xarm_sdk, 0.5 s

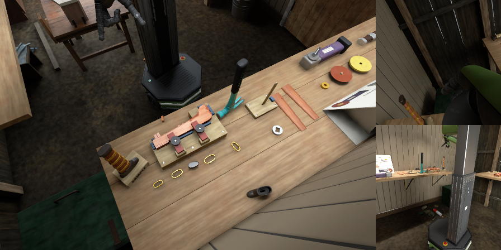R 463 -470 1236, 76 -23 -60, -37 -92 -11, 72, tips 15 -12 123, 15 106 124, 6 43 74, -10 40 66. Base. Camera 943 -649 1623, -33 28 -90, 66 75 -1
arm.set_servo_cartesian([463.3, -470.3, 1236.4, -170.0, -52.4, -29.6])
arm.set_gripper_position(637)
arm.move_thumb(15.0, -12.5, 122.9)
arm.move_index(15.5, 105.5, 123.8)
arm.move_middle(6.2, 43.5, 74.3)
arm.move_ring(-10.0, 40.3, 66.2)
base.move(0.0, 0.0, 0.0)

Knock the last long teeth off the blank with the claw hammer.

arm.set_servo_cartesian([546.4, -403.4, 1225.4, -184.7, -37.3, 11.6])
arm.set_gripper_position(636)
arm.move_thumb(15.0, -12.6, 123.4)
arm.move_index(15.8, 105.7, 124.0)
arm.move_middle(5.9, 43.2, 74.6)
arm.move_ring(-10.0, 40.3, 66.3)
